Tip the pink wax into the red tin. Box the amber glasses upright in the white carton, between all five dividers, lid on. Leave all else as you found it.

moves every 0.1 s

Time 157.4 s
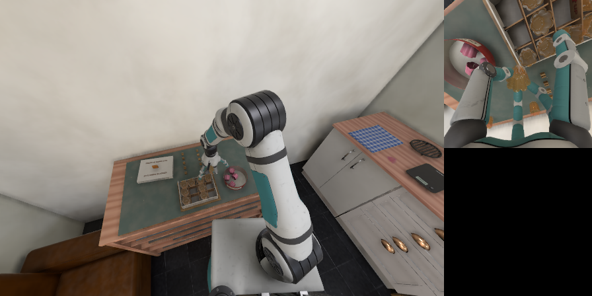C551 R482691368500600501455500589035t500474646i589471645m515521646r485521646l411471645e514550311

R493502454500503500500
R494505460499503501500
R497508473
R499509486
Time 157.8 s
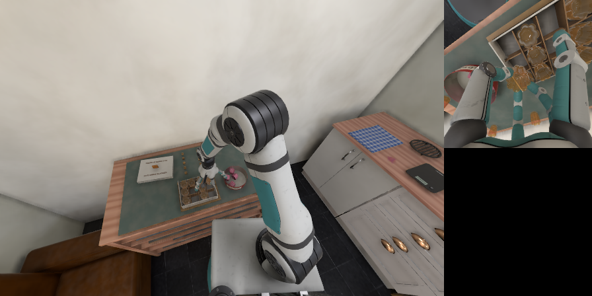C551 R479694351500600500458499591035t500474646i589471645m515521646r485521646l411471645e512547304

R500506494
R500501498500500500500
hold
hold
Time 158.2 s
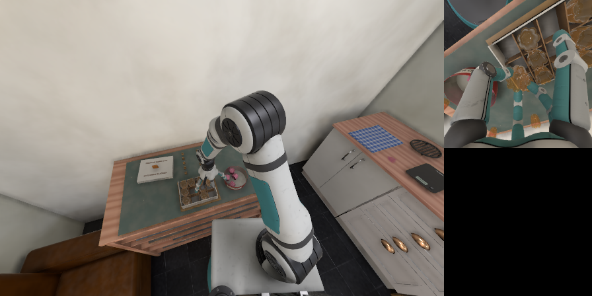C551 R478696350500600500458500591035t500474646i589471645m515521646r485521646l411471645e511548305

R501506500
R501514500
R501522500
R501525500
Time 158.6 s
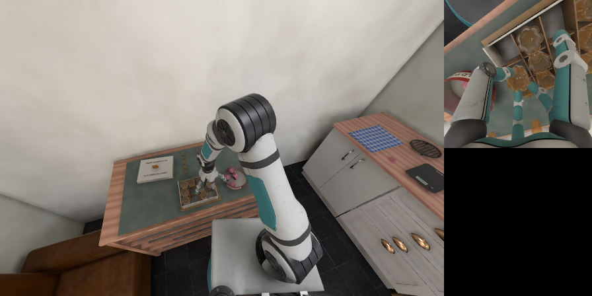C551 R478702351500600500458500591035t500474646i589471645m515521646r485521646l411471645e509551308

R501521499
R501513499
R501506498
hold
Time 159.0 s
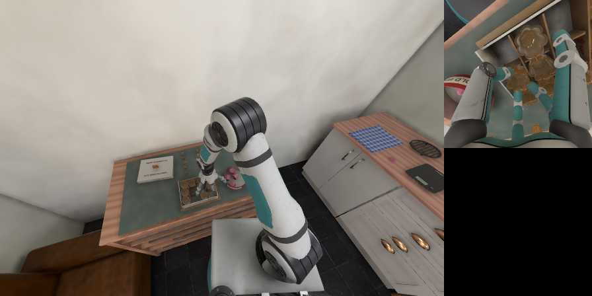C551 R478708351502600501458500591035t500474646i589471645m515521646r485521646l408470643e506555312

R503503498499500502500
hold
hold
R502503498t500511495m494491496r506492496
R502504498t500504499m498497499r502497499l501500500
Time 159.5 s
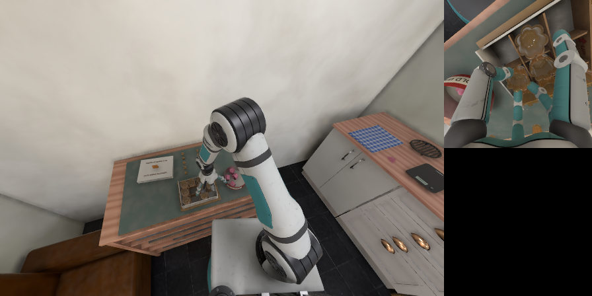C551 R478708351503600501459500591036t500474646i589471645m515521646r485521646l409470644e505555312

R503503498t500499500m500501500r500501500l500501500
R503502498l501500500
Rt500500499m500501499r500501499
R503500498t500500499m501500499r500501499l500500501
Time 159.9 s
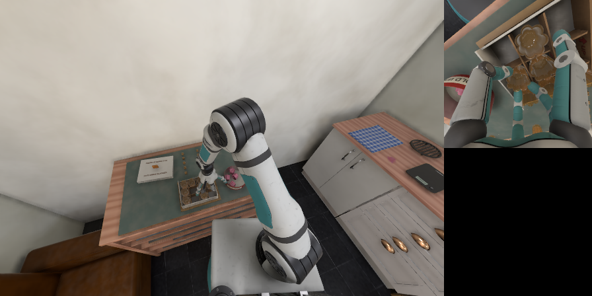C551 R478708351503600501459500591039t500472646i589471645m516523646r484522646l409469643e505555312

R503495498t500497500m502502500r498502500l501501501
R504489500t500492500i508497496m505506500r495506500l493498497
R508481510t500489501i513496492m506508501r493509501l485496491
R513477521500501501500t500490500i516495489m506508500r494509500l484495490
